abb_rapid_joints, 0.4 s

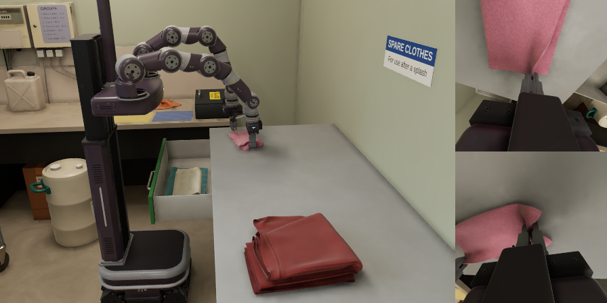R joints -19 81 9 47 8 39 10, 565 10 822, 4 11 -99, 6 -99 -10, 10. L joints 3 60 19 84 -2 15 -79, 485 214 835, 5 1 -100, -98 -22 -5, 3. Torso joints 809. Base. Camera 393 -1794 1534, 3 92 -38, 100 -4 -2
T_ROB_R: MoveAbsJ [-19.5,81.3,8.7,47.3,8.0,38.6,10.1], vmax, fine, tool0;
T_ROB_R: g_MoveTo 10.1;
T_ROB_L: MoveAbsJ [3.1,59.8,19.2,83.6,-1.7,14.6,-78.9], vmax, fine, tool0;
T_ROB_L: g_MoveTo 2.7;
Set_torso [808.5];
Set_base [0.0,0.0,0.0];

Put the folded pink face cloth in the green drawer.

T_ROB_R: MoveAbsJ [-19.5,81.5,8.6,47.2,7.9,38.7,10.2], vmax, fine, tool0;
T_ROB_R: g_MoveTo 5.7;
T_ROB_L: MoveAbsJ [3.1,59.3,19.0,83.9,-1.6,15.2,-79.0], vmax, fine, tool0;
T_ROB_L: g_MoveTo 0.0;
Set_base [0.0,0.1,0.0];
